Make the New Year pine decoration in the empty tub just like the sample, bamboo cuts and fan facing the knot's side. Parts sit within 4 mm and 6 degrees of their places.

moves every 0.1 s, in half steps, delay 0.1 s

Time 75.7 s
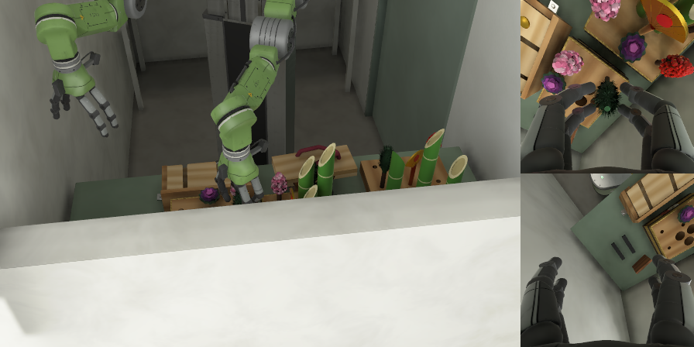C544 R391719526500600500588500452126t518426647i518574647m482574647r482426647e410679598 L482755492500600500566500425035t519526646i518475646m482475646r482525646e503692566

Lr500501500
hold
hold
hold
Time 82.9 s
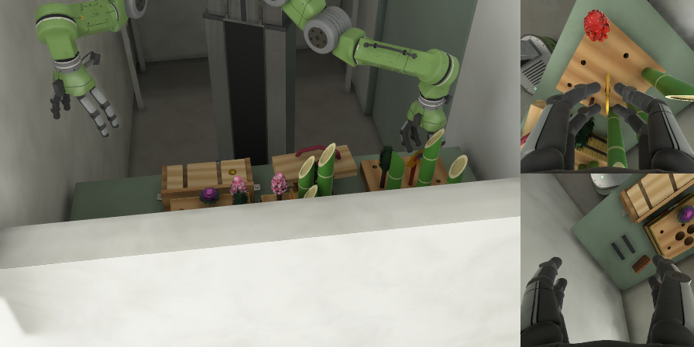C544 R391719526500600500588500452126t518426647i518574647m482574647r482426647e410679598 L599765542499600500565501424016t518516647i518483646m482484646r482517646e539702590

L499522503499498498500t500498499i500503499m500503499r500497499
Lt500494498i500508497m500508497r500492497
Lt500499500i500501500m500501500r500499500
L499498503t500496498i500505498m500505498r500495498
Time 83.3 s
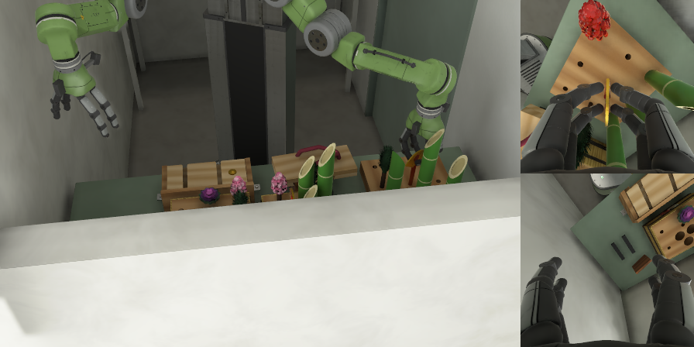C544 R391719526500600500588500452126t518426647i518574647m482574647r482426647e410679598 L599770542500600500566500425007t518511646i518488645m482488645r482512645e539704590

Lt500494497i500509496m500510496r500491496
Lt500491496i500514494m500514494r500486494
Li500512495m500512495r500488495
Li500510496
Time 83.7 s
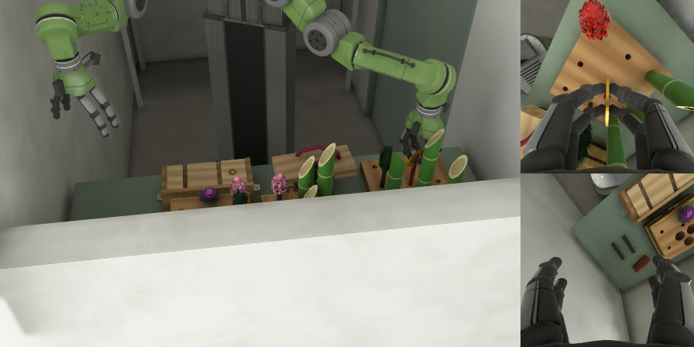C544 R391719526500600500588500452126t518426647i518574647m482574647r482426647e410679598 L599770542500600500566500425000t518508644i518492644m482493644r482508644e539704590

hold
hold
L499482503
L499464503
L499450503
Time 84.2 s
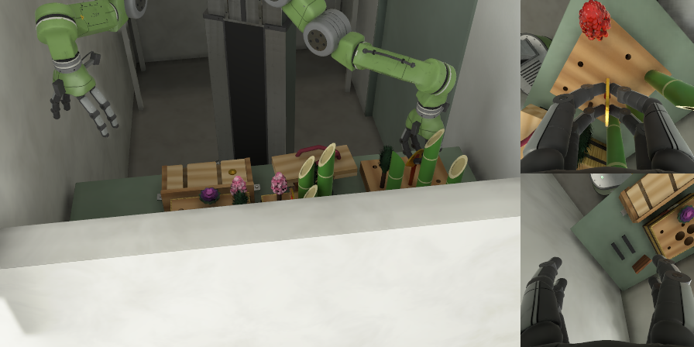C544 R391719526500600500588500452126t518426647i518574647m482574647r482426647e410679598 L599769542500600500566500425000t518508645i518492644m482493644r482508644e539704590

L498442501
L492428502500502500500
L484414501501504502500
L475404495501506502500
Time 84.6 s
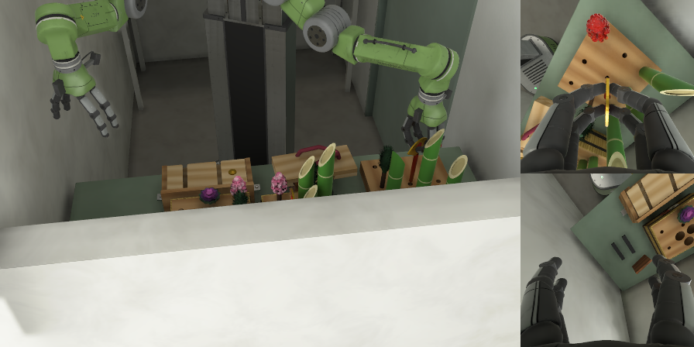C544 R391719526500600500588500452126t518426647i518574647m482574647r482426647e410679598 L599760542500600500566500425000t518508645i518492644m482493644r482508644e538700590

L471400486500506500500
L466400471500506500500
L461402462501506502500
L449410459501508502500
